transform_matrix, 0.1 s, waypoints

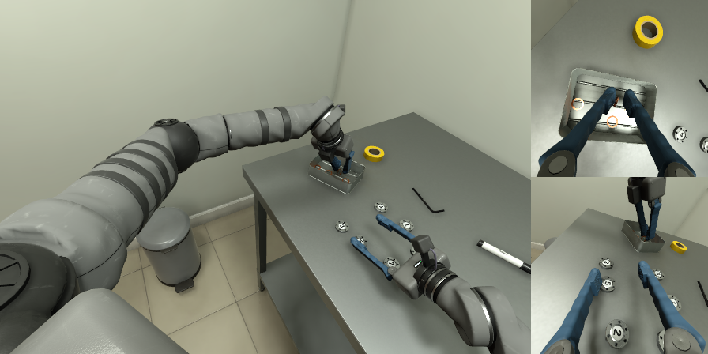R 549 45 42, 53 78 -34, 82 -38 42, 65. L 750 192 33, 49 -17 -86, -10 -99 13, 14. Camera 90 44 582, 62 39 -68, 54 -84 0
right matrix: -0.200 0.821 0.534 0.549 0.503 -0.382 0.775 0.045 0.841 0.424 -0.337 0.042; gripper: 0.065
left matrix: 0.867 -0.103 0.487 0.750 -0.023 -0.986 -0.167 0.192 0.497 0.134 -0.857 0.033; gripper: 0.014

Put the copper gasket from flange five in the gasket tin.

right matrix: -0.200 0.820 0.536 0.549 0.510 -0.379 0.772 0.044 0.836 0.428 -0.343 0.045; gripper: 0.066
left matrix: 0.868 -0.111 0.483 0.744 -0.029 -0.985 -0.172 0.199 0.495 0.136 -0.858 0.088; gripper: 0.053
